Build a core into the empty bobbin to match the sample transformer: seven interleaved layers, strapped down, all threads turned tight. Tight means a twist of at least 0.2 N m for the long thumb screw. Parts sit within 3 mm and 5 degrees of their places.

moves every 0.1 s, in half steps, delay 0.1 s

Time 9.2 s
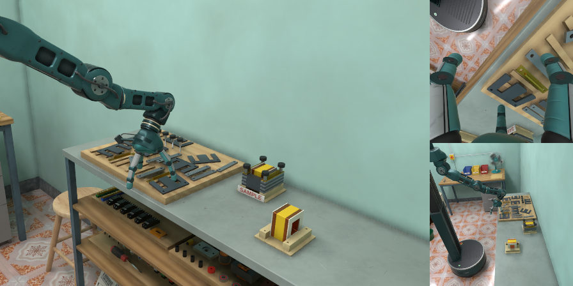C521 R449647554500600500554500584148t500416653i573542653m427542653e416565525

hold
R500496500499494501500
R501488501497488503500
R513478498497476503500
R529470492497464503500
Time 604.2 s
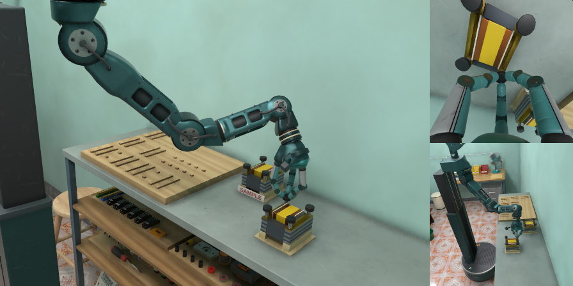C521 R555637514500600501448499585015t500485652i515508653m486508653e483591513

R500508500497608503500i499499499
R501500499497550503500t500498501
R499486499499474501500
R499478499500426500500
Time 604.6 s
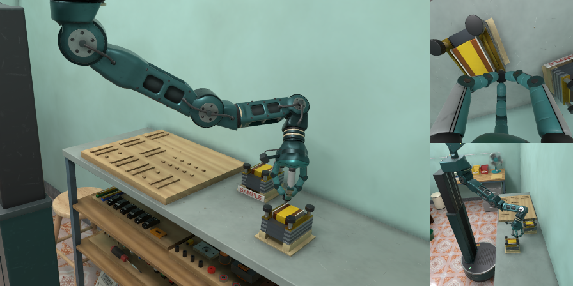C521 R555636514500600501510499599016t500484652i515508653m486508653e493577515

R496480499500402500500t500500501
R497490497499388499500t500501500
R497500497499382499500
R499504499499380499500t500501499
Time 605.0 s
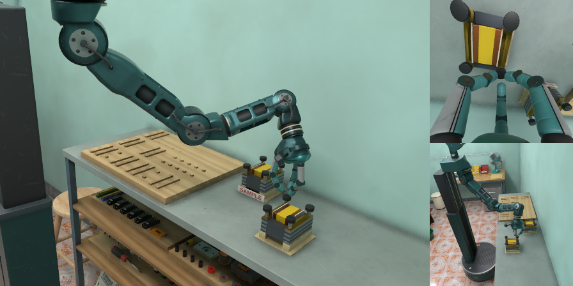C521 R555633514500600501446499584015t500483653i514508652m486508653e483590513

R501518499500380500500
R501530499500398500500
R499524499500480500500
R497512500500566500500
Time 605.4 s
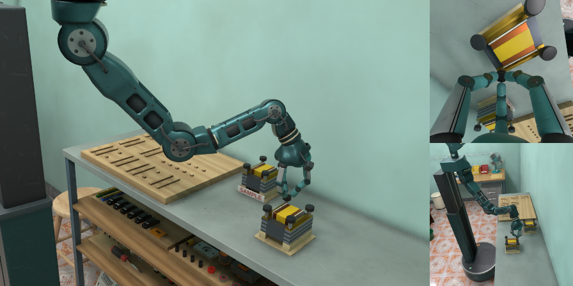C521 R555636514499600500401499517015t500484652i514508652m486508652e476599507

R499512501500610500500i500500501
R500510500499622501500
R500510500500624503500
R500510500499622501500
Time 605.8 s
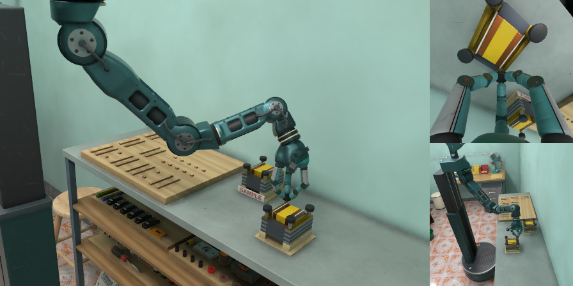C521 R555637514500600501430500572015t500484652i514508652m487508652e480594511

R500510500499614501500
R500510500497606503500
R499500499497556503500
R499488499497482503500m499501501
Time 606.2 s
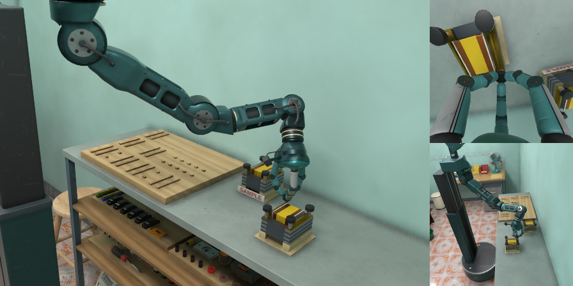C521 R555637514501600501505499600015t500484652i514508652m487508652e492579515

R499478499499430501500
R497480500500404500500
R496490499499390499500m500500499
R497498497499382499500
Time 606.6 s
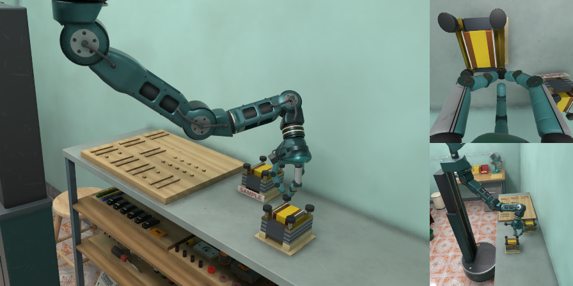C521 R555634515500600501468499595015t500484652i514508653m486508653e486587514

R498502496500380500500
R500518497500380500500
R501532499499392499500
R499526499499470499500
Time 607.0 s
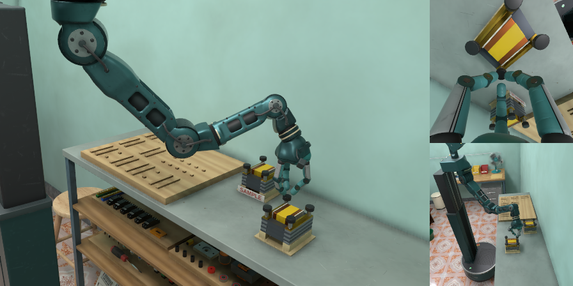C521 R555635514499600500407499535015t500484652i514508653m486508652e477597508

R497510500500560500500
R499510501501608501500m501499501
R501510501501620501500
R500510500500624503500i499500499
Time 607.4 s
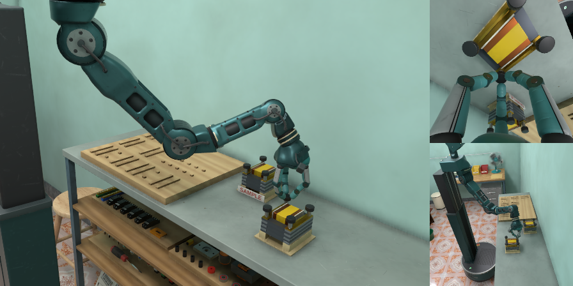C521 R554637514500600501415500553016t500484652i514508653m486508652e478597509

R500508500499624501500
R500508500497616503500
R500508500497608503500i498499499
R499500499
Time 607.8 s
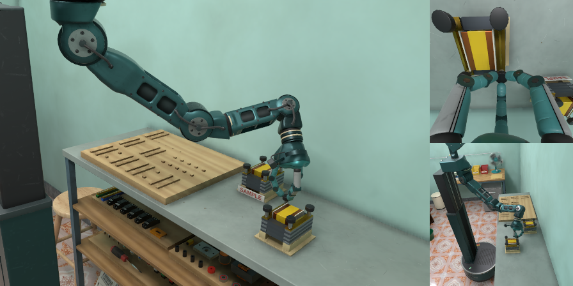C521 R555637514501600502485499599017t500484652i515509653m486508653e488584514

R497488500499488501500i497498499
R497478500499434501500
R497480500499404501500
R497488497497392500500i500500501
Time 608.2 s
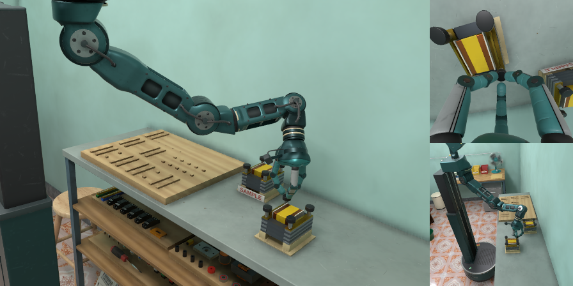C521 R555635514500600501488499599015t500484652i513508652m486508653e489583515

R496496496497422500500
R498500496499468499500
hold
hold
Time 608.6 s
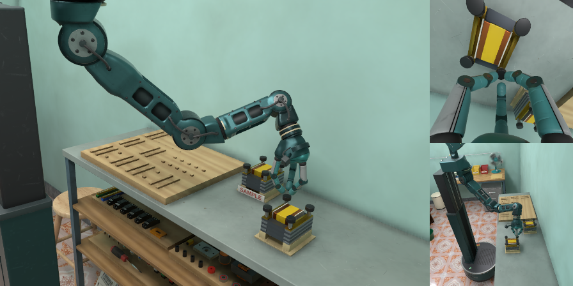C521 R554633514500600500439500579015t500484652i513508653m486508653e482592512

R500500503501452501500
R497504503501402501500
R497518497500382500500
R500530497499398499500
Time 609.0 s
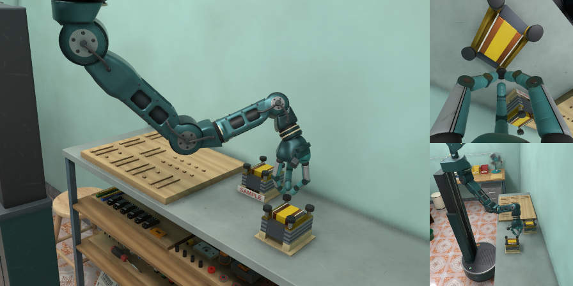C521 R555634514499600501415499553014t500484652i513508653m486508653e479596510

R501524499500478497500
R500512500501566499500
R501512501501612501500i500500499
R503512500500622503500
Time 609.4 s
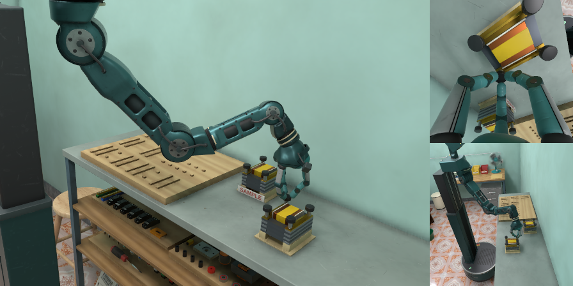C521 R554637514500600500407500536014t500484652i514508653m487508652e476598508

R503510500499622501500m499501500
R501510499499622501500m498501501
R501510499499616501500
R501510499497606503500
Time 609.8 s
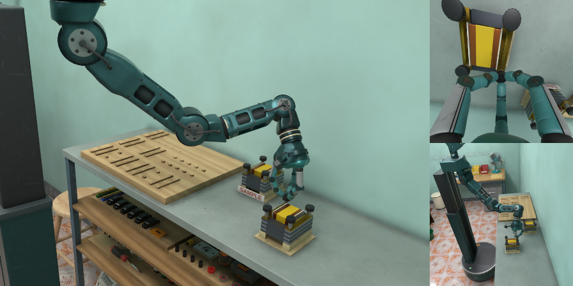C521 R555637514500600502467499595015t500484652i514508652m487508652e486587514

R499500499497554503500
R499488499499480501500t500499501
R500478500499430501500
R497480500499404499500m501500500
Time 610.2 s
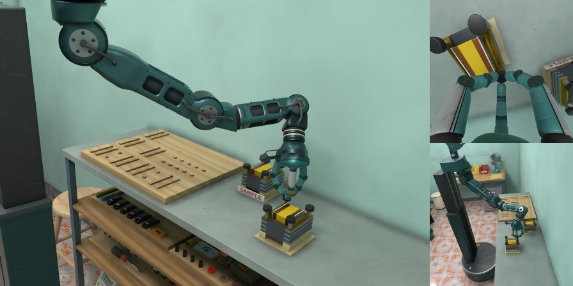C521 R555636514500600501502499600016t500484652i514508652m485509653e491580515

R496490499499388499500
R497498497500382500500
R500502497500380500500
R500518497500380500500
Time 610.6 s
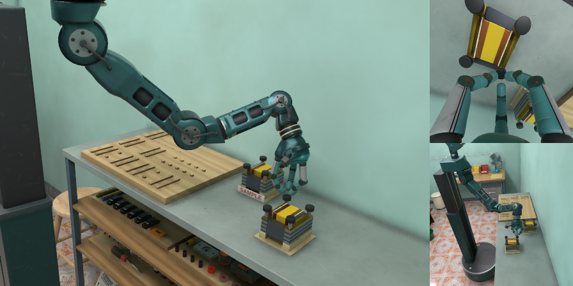C521 R555633514499600501431499572016t500484653i514508652m486508653e481593512

R500532497499392499500
R499524499501470499500
R497512500501560499500
R499512501501608501500
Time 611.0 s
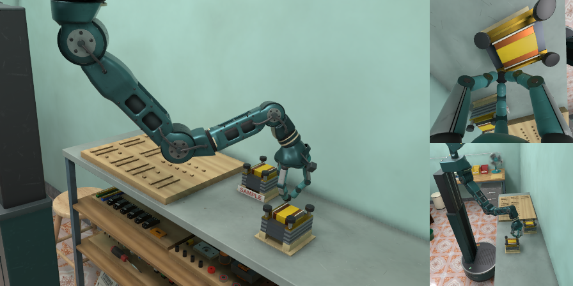C521 R555637514500600500402500518016t500484653i514508652m486508653e475599507

R501510501500620503500i500500501
R500510500499624504500
R500510500497624503500t500501500
R500508500499616501500
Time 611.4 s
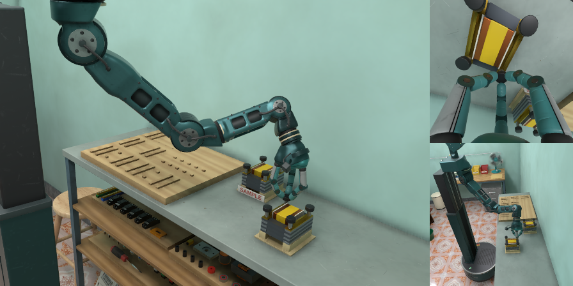C521 R555637514500600502446499584016t500483653i515508653m486508653e482591512

R500508500499608501500i499499500m501500500
R499502499497562503500t500502499
R499488499497488503500i498499499
R499478501499434501500i497498499m501499499
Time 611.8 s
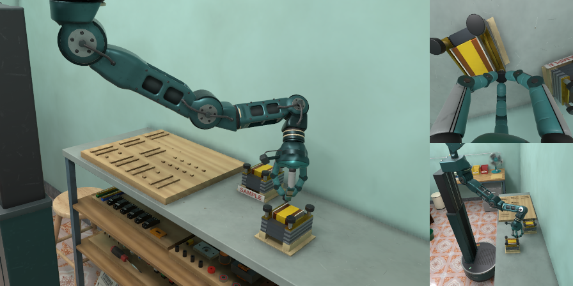C521 R555637514501600501511499599017t500484653i515509653m486508653e493577515

R497480500497406500500i498499499
R496490499499390499500t500499501
R494498497500382500500i501500500
R498502496500380500500
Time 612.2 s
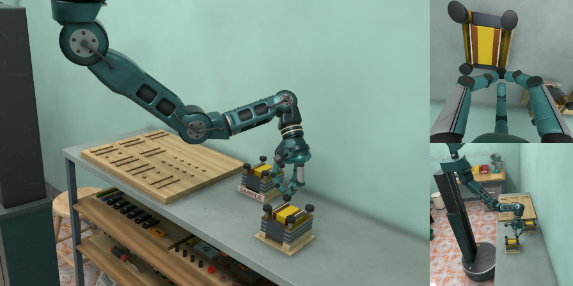C521 R555634515500600501450499587013t500485652i513507652m487508652e484590513

R501514499499380499500
R501530499499388499500
R499528499500460500500
R499512499500554500500
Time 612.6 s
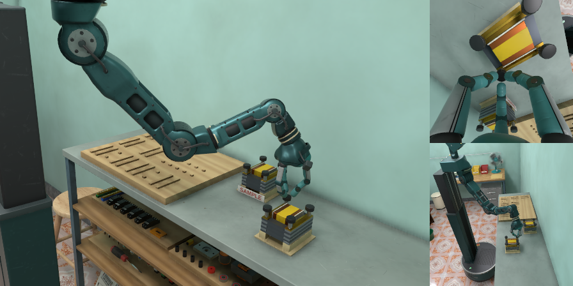C521 R555636514499600499402500518014t500484653i514508652m487508652e476599507

R497512500501606501500m500500501
R500512500501620501500t500501499
R500510500500624503500
R500510500497622503500m499501501
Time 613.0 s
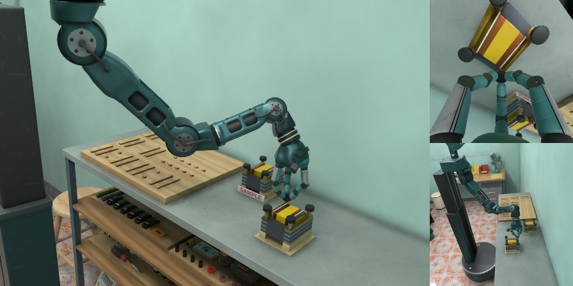C521 R555637514500600502427499568015t500483653i514508652m487507652e479595511

R500510500497616503500
R501510499497610503500m498501501
R500504497497570503500m498501502
R499490499497496503500m497501502
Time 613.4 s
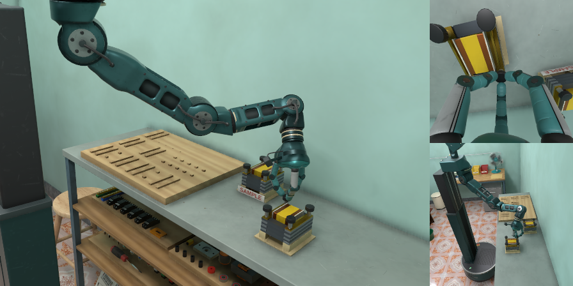C521 R555637514501600501502499600015t500483652i514508652m487507651e491580515

R499478499499438501500t500502500
R496480499499406501500t500501500m500500501
R494488497497392500500m501500499
R497496497499418499500t500499500
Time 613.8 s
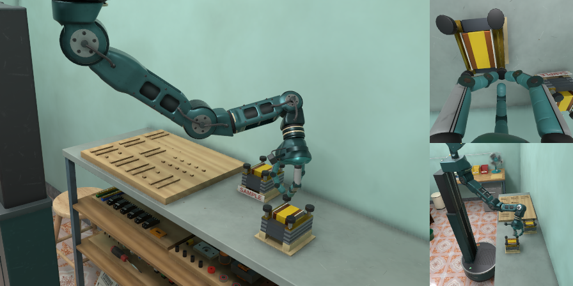C521 R555634514500600501471499596016t500485652i514508653m485509654e487586514

R500500497499464499500
hold
hold
hold
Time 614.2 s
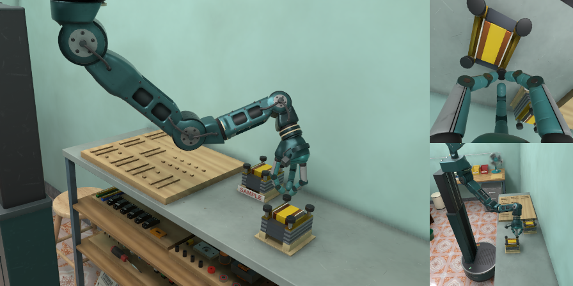C521 R555633514500600500438500579015t500484652i514508653m486508652e482592512

hold
R497498500
hold
hold
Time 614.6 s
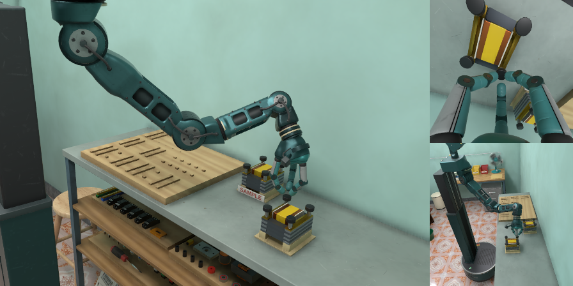C521 R554633514500600500439500579015t500484652i514508653m486508652e482592512

R499502501501450501500
R499504501501402501500
R499516499500382500500
R500528497500398497500
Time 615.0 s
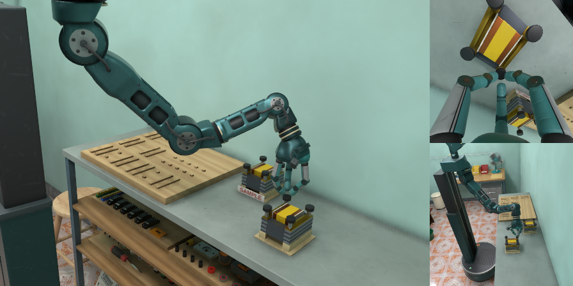C521 R554634514499600500415499553015t500484652i514508653m486508652e478596510

R500524497501478499500
R500510500501566499500
R499510501501612501500t500499501
R500510500499622501500
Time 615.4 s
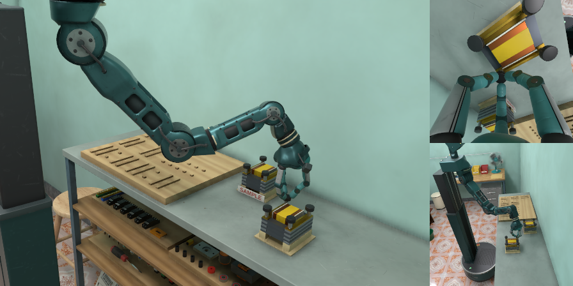C521 R554637514500600500407500536015t500485652i514508653m486508652e476598508

R500510500499622501500m501499500
R500510500499622501500t500498502
R500508500499616501500
R499508499499608501500t500497502
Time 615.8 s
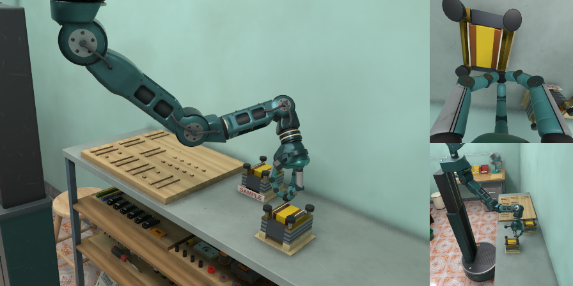C521 R555637514501600501467499595015t500486652i515508653m486508652e485588514

R499500499499552501500i499499500
R499488499499476501500
R499478499499426501500t500497501
R496480499499400501500t500499500
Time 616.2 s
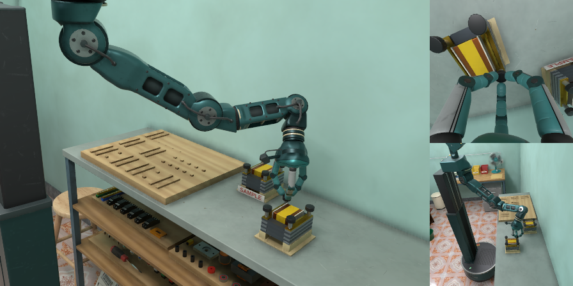C521 R555636514500600501501499600015t500483653i514508653m486508652e490581515

R496490499500388500500t500501499
R499500499500382500500
R500504497500380500500
R500518497500380500500
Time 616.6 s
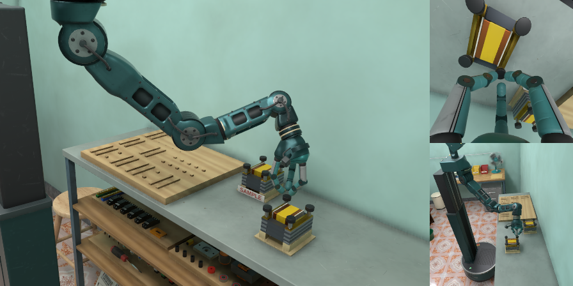C521 R554633514499600501429499571015t500483653i514508653m487508652e481593511

R500530497500398497500
R500524500501480499500
R497512500500566500500
R499512501500610503500m499500501
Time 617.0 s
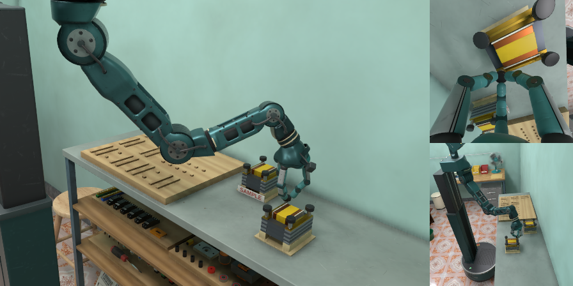C521 R554637514500600500402500519015t500484653i514508653m487508652e475599507

R501510501500622503500t500501500
R500510500499624501500
R500510500499622501500
R499510499497616503500
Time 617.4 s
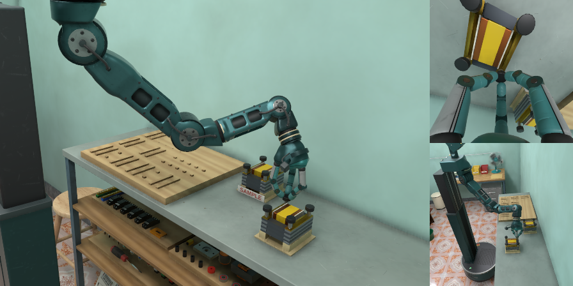C521 R554637514501600502448499585015t500483653i514508653m487507652e482591513

R500510497497608503500i500500499m498501501
R500500497497552503500
R497488497497476503500t500502500m497502502
R499478499499426501500
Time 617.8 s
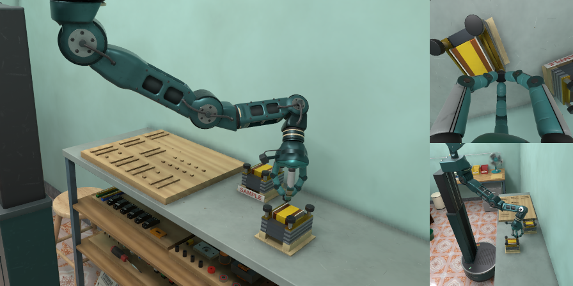C521 R555637514501600501510499599015t500484653i514508652m487508652e492578515

R496480499499402501500t500500499m500500501
R496490499500388500500t500499500i500500501m501499500
R496500499500382500500m502499499
R500504497499380499500
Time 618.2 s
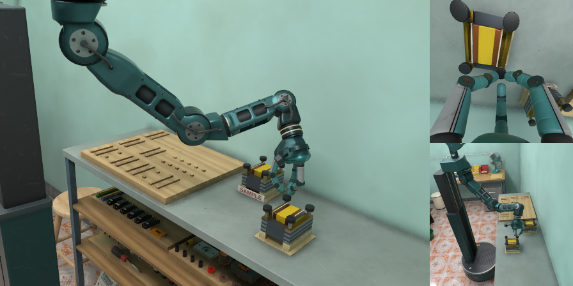C521 R554633514499600501446499584015t500485652i514508652m485509654e483591513

R500518497499380499500
R500530497500398500500
R499524499500480500500
R497512500500566500500
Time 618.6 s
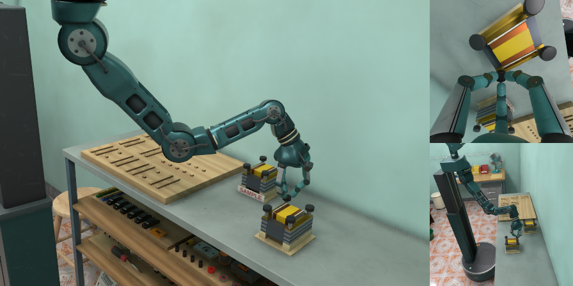C521 R554637514499600500401500516015t500484653i514508653m487508653e475599507

R499512501501612501500
R500510500500622503500
R500510500499622501500i500500499
R500510500499622501500m499500500
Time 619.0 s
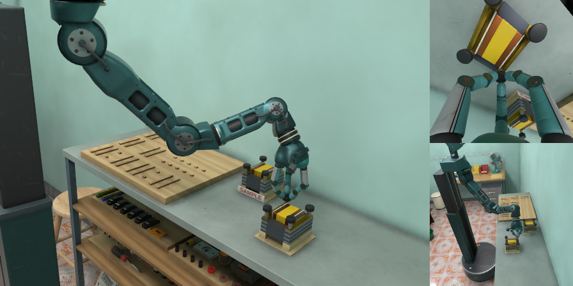C521 R554637514500600501430499572015t500484653i514508653m487508652e480594511

R499508499497618503500i499499499
R499508499499608504500
R499498499497552503500
R497486500497476503500
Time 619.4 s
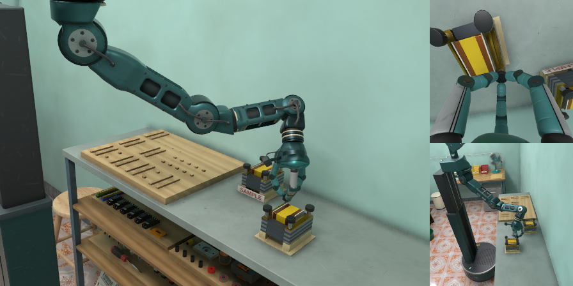C521 R555637514501600501506499600016t500484652i515509652m486508652e492579515

R497476500499426501500i498499499
R496482499500402500500i499499500
R494492497499396499500
R497498497497430500500i500500501
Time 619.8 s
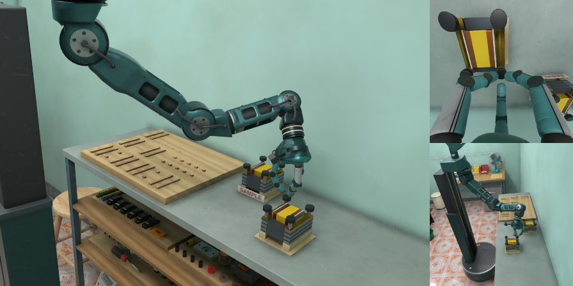C521 R555634515500600501466499594015t500484653i513508652m486508652e486587514

hold
R501502499500496500500
R500502500
hold
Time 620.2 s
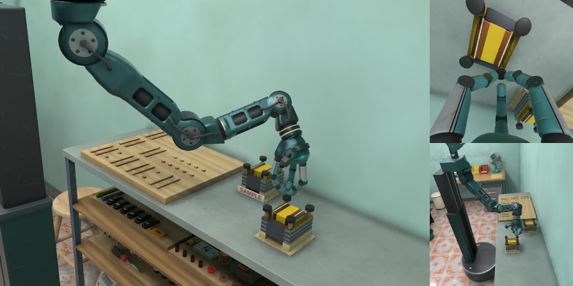C521 R554634514500600500438500579015t500484653i514508653m486508652e482592512

hold
hold
R500500500501452501500
R500504500501402501500
